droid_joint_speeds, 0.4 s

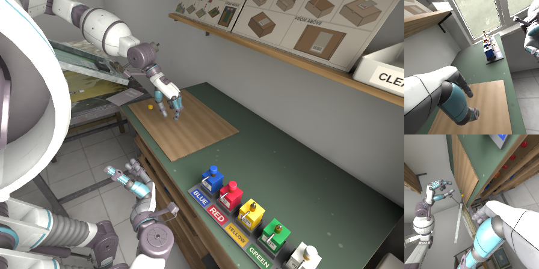R joints -6 44 -32 128 120 -39 37, 224 24 905, -29 82 49, 51 57 -64, 119, tips 21 -14 152, 30 130 154, 6 130 155. L joints 113 75 -121 131 73 -29 -3, 482 212 901, 1 -5 -100, -49 87 -5, 18, tips 22 -31 153, 23 -84 154, 9 -55 93. Torso joints 495. Base. Camera 171 -463 1395, 45 63 -63, 83 -56 3

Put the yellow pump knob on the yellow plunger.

[0.00, 0.00, 0.00, 0.00, 0.00, 0.00, 0.00, 0.00, 0.000, 0.000, 0.000, 0.000, 0.000, 0.000, 0.000, 0.000, 0.000, -0.08, 0.44, 0.07, -0.28, 0.69, -0.05, -0.89, 0.85, 0.000, 0.000, 0.000, 0.000, 0.000, 0.000, 0.000, 0.000, 0.000, 0.000, 0.000, 0.000, 0.000]
